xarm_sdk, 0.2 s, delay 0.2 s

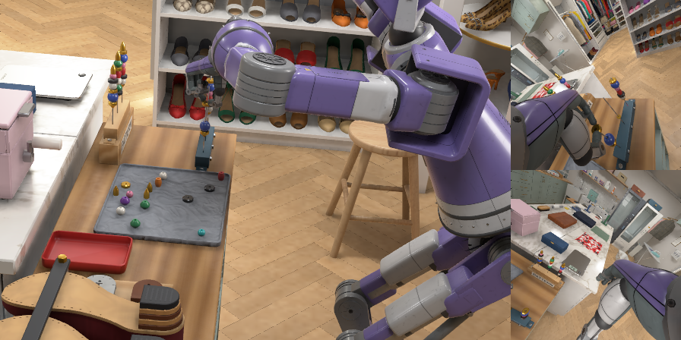R 517 -324 421, 0 0 -100, 100 0 0, 96, tips 15 -12 123, 21 106 124, 4 106 125, -13 107 122. L 505 -75 144, 2 -2 -100, -72 69 -3, 6, tips 18 -31 107, 18 -60 108, 6 -45 64, -10 -42 57. Base. Camera 343 1640 879, 2 -89 -46, -99 -7 9
right.set_servo_cartesian([516.7, -323.6, 420.6, 179.9, 0.0, 90.0])
right.set_gripper_position(850)
right.move_thumb(14.9, -12.0, 123.1)
right.move_index(21.1, 105.6, 124.2)
right.move_middle(3.9, 106.3, 125.3)
right.move_ring(-12.5, 106.7, 121.6)
left.set_servo_cartesian([505.3, -74.7, 144.1, -178.5, -0.1, -133.7])
left.set_gripper_position(54)
left.move_thumb(18.1, -31.4, 106.8)
left.move_index(18.4, -60.4, 108.2)
left.move_middle(6.2, -44.7, 64.5)
left.move_ring(-9.9, -42.0, 57.4)
base.move(0.0, 0.0, 0.0)

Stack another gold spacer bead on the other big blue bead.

left.set_servo_cartesian([505.5, -74.8, 134.2, -178.5, -0.1, -133.8])
left.set_gripper_position(0)
left.move_thumb(17.7, -33.8, 105.0)
left.move_index(19.2, -56.1, 106.5)
left.move_middle(6.3, -44.8, 64.5)
left.move_ring(-9.9, -41.6, 57.7)
base.move(0.0, 0.2, 0.0)
